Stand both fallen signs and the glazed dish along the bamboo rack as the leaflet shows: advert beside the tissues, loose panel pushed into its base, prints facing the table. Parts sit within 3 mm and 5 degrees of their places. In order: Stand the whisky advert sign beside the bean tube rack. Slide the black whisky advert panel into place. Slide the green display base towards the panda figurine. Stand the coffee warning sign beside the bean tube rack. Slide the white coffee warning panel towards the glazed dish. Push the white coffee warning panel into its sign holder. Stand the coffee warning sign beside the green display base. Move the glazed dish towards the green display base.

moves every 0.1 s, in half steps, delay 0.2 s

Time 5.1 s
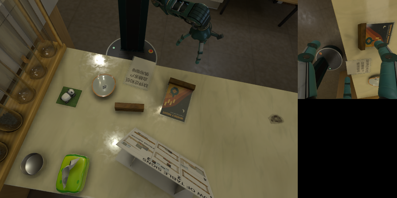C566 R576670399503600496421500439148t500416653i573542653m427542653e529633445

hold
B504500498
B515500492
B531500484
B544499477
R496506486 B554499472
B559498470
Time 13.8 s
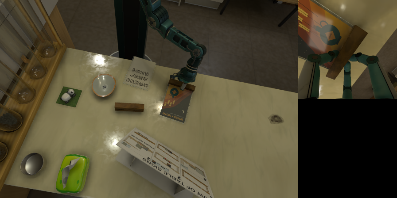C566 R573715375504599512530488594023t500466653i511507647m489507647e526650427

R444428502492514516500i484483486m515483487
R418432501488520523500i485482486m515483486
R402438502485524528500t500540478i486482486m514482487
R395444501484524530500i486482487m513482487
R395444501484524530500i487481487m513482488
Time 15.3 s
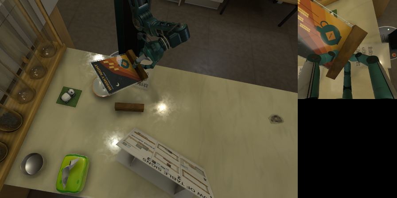C566 R498670374438578494564555554023t500466653i511507647m489507647e508661434

R392446499485526533500i493479490m507479491
R393444497483526532500i493479490m506480491
R393446497485524533500i493479490m506480491
R393446497485524533500i493479490m506480491
R393446497484524534500i493479490m506480491
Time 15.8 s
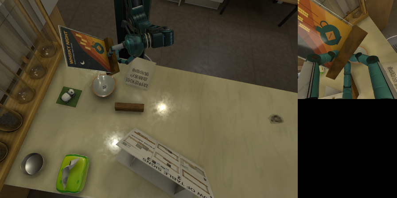C566 R469656374419559501556576531023t500466652i511507647m489507647e500663433

R393444497484524534500i494479491m506480491
R393444497485524533500i494479491m506480491
R394446495483524532500i494479491m506480491
R394446495483524532500i494479491m506480492
R395446496485524533500i494479491m506480492
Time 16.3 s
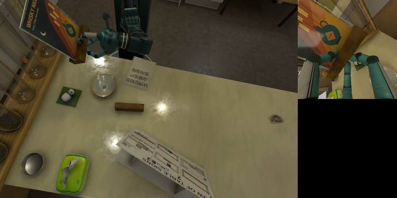C566 R443643373409539512540591510023t500466652i511507647m489507647e492662428

R410454495488520527500t500541476i494479491m506480492
R429464496490516522500i494479491m506480492
R461478497495508513500i494479491m506480492
Ri494479491m506480491
Ri494479491m506480491
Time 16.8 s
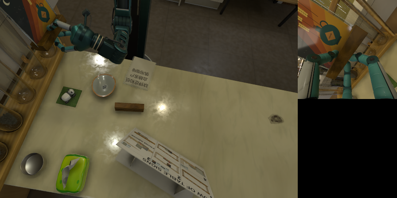C566 R422633373406522525521598495023t500466652i511507647m489507647e483658420

Ri494479491m506480491
Rt500539481i475486479m525486480
R500498500499500502500
B503500501
B513500503
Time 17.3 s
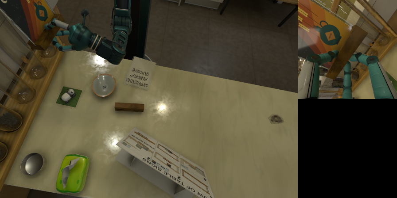C566 R423632373405521524521598495022t500465653i510506646m490506647e483658420

B528500506
Rt500540480i478487481m522487481 B542500507
B552500509
B559500511
B561500513
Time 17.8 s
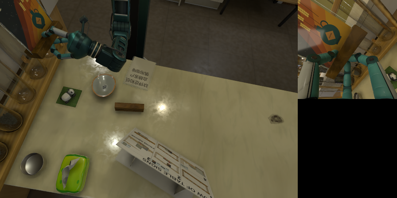C566 R423632355405521522521598495022t500465653i510506646m490506646e482658404

B559500513
B554500513
B545500511
B533500509
B518500505
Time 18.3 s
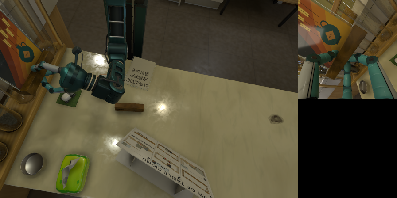C566 R423633320404521517521598496022t500465653i510506646m490506646e480658375

hold
hold
hold
hold
hold
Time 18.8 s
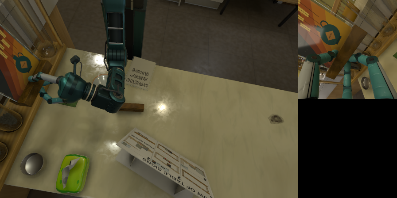C566 R423632319404521517521598496022t500465653i510506646m490506646e480658370

R500502496
R502504501e500506500
R502514505e500516500
R501526503i478486482m522486482e500530500
R500540500i478486482m522486482e500540500
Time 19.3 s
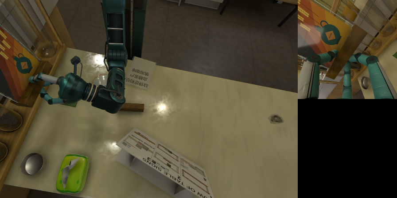C566 R424634318404521517521598496022t500465653i510506646m490506646e480660370

R499550497i478486482m522486482e499544502
R500552500i479486482m522486482e499544502
R499544502i479486482m521486482e500542500
R501540503i479486482m521486482e500542500
R500538500i479486482m521486482e501540498
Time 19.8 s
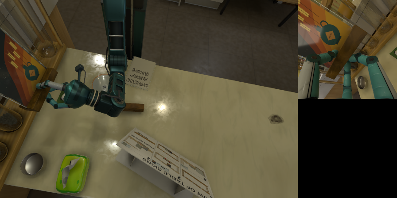C566 R424646318404521517521598496022t500465653i510506646m490506646e480671371

R500538500i479486482m521486482e501540498
R500540500i479486482m521486482e501540498
R500542500i479486482m521486482e500542500
R500542500i479486482m521486482e500542500
R500536500i479486482m521486482e501540498
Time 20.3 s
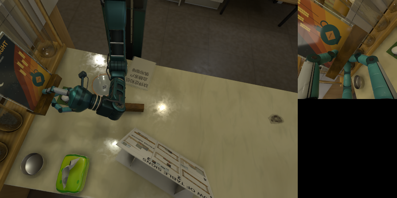C566 R423659318404521517521598496022t500465653i510506646m490506646e480682371

R502534501i479486482m521486482e501540498
R502538501i479486482m521486482e501542498
R502542501t500540479i479485482m521486481e500544500
R500544500i479485482m521486481e500542500
R500540500i479485482m521485482e500540500
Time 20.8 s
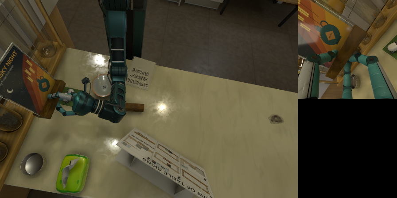C566 R424668318404521517521598496022t500465653i510506646m490506646e480693371

R500534500i479485482m521485482e499540497
R500522500i479485482m521485482e500536496
Ri479485482m521485482
Ri479485482m521485482
Ri479485482m521485482
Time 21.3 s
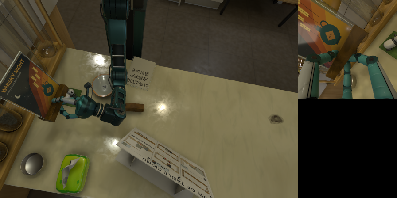C566 R423676318404521517521598496022t500465653i510506646m490506646e480702370

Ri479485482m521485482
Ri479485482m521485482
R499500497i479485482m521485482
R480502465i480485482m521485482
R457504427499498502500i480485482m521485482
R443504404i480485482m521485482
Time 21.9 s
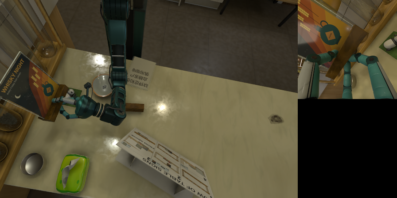C566 R423676317404521517521598496022t500465653i510506646m490506646e480701368

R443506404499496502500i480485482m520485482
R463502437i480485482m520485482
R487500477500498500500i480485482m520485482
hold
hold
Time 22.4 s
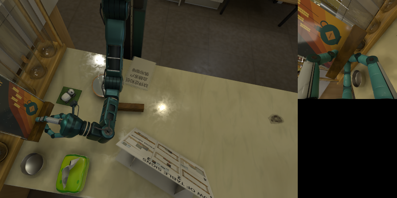C566 R411677297403520516520598496018t500463653i506504644m494504644e475689353

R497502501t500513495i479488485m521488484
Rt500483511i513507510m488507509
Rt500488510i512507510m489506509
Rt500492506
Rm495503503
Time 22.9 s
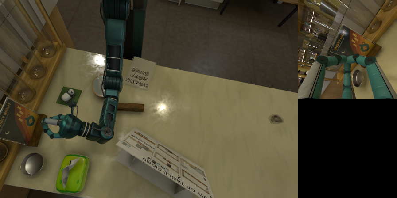C566 R411677297403520515520598496014t500482651i512507650m488507650e475690354

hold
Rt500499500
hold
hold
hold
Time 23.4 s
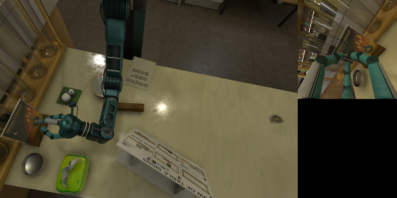C566 R411677298403520515520598496022t500481652i517510653m483510653e475690354

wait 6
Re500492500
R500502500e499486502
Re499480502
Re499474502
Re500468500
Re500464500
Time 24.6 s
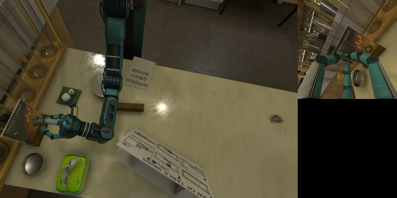C566 R411677297403520515520598496022t500481653i517510653m483510653e475686354

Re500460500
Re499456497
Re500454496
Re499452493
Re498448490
